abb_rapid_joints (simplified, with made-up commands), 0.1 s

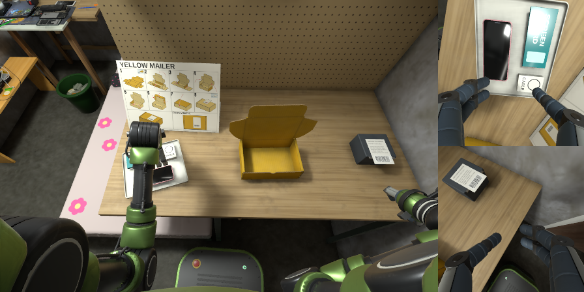R joints 66 -8 136 48 -105 87, 322 -522 189, 30 -38 -87, -78 -63 0, 30, tips 0 -24 145, 12 22 146, -12 23 146. L joints 1 -3 122 -13 -81 -163, 484 251 114, 0 1 -100, 93 36 0, 68, tips 0 43 146, 12 -42 147, -12 -42 147. Torso joints 639. Base. Camera 104 -2 829, 51 4 -86, 7 -100 0
T_ROB_R: MoveAbsJ [65.8,-7.6,136.0,47.7,-104.9,87.4], v10, fine, tool0;
T_ROB_R: g_MoveTo 29.5;
T_ROB_R: Set_thumb [0.0,-24.0,145.2];
T_ROB_R: Set_index [11.5,22.5,146.3];
T_ROB_R: Set_middle [-11.5,22.7,146.2];
T_ROB_L: MoveAbsJ [1.4,-3.2,122.3,-12.8,-81.0,-162.5], v10, fine, tool0;
T_ROB_L: g_MoveTo 68.5;
T_ROB_L: Set_thumb [0.0,43.4,145.6];
T_ROB_L: Set_index [11.5,-42.1,146.8];
T_ROB_L: Set_middle [-11.5,-42.3,146.7];
Set_torso [638.7];
Set_base [0.0,0.0,0.0];

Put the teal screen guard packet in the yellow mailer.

T_ROB_R: MoveAbsJ [66.1,-8.2,137.1,48.0,-105.1,87.4], v200, fine, tool0;
T_ROB_R: g_MoveTo 29.6;
T_ROB_R: Set_index [11.5,22.6,146.2];
T_ROB_R: Set_middle [-11.5,22.8,146.2];
T_ROB_L: MoveAbsJ [2.2,-3.6,122.8,-12.1,-80.8,-163.0], v80, fine, tool0;
T_ROB_L: g_MoveTo 68.9;
T_ROB_L: Set_thumb [0.0,43.6,145.6];
T_ROB_L: Set_index [11.5,-42.2,146.7];
T_ROB_L: Set_middle [-11.5,-42.6,146.7];
Set_base [-18.8,30.0,-1.7];
